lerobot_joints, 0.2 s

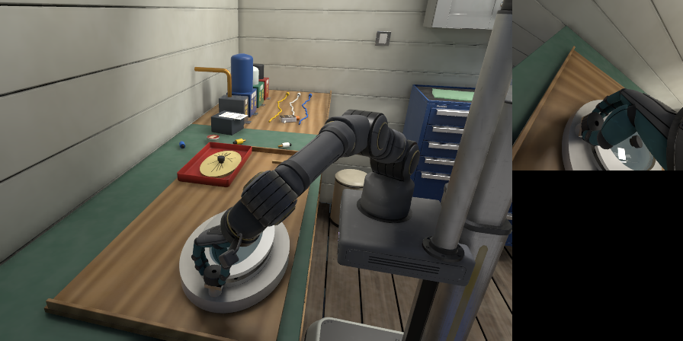R joints -62 54 5 45 -41 82 95, 399 462 88, 0 1 -100, 92 -40 0, 30, tips 13 18 104, 18 60 105, 3 61 105. Torso joints 527. Base. Camera 214 905 516, 22 -88 -42, -97 -25 1
{"j1.pos": -62.1, "j2.pos": 54.2, "j3.pos": 4.9, "j4.pos": 45.2, "j5.pos": -41.5, "j6.pos": 81.8, "j7.pos": 95.4, "grip.pos": 37, "thumb_x.pos": 12.6, "thumb_y.pos": 18.4, "thumb_z.pos": 104.1, "index_x.pos": 17.6, "index_y.pos": 60.2, "index_z.pos": 104.7, "middle_x.pos": 3.2, "middle_y.pos": 61.1, "middle_z.pos": 105.4, "t1.pos": 526.6, "forward.pos": 0.0, "left.pos": 0.0, "turn_left.pos": 0.0}

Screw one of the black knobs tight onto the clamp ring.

{"j1.pos": -62.4, "j2.pos": 55.8, "j3.pos": 4.6, "j4.pos": 42.6, "j5.pos": -41.1, "j6.pos": 84.2, "j7.pos": 96.0, "grip.pos": 18, "thumb_x.pos": 14.3, "thumb_y.pos": 47.8, "thumb_z.pos": 93.6, "index_x.pos": 16.8, "index_y.pos": 43.1, "index_z.pos": 99.7, "middle_x.pos": 3.8, "middle_y.pos": 50.1, "middle_z.pos": 101.5, "t1.pos": 526.5, "forward.pos": 0.1, "left.pos": 0.0, "turn_left.pos": 0.0}
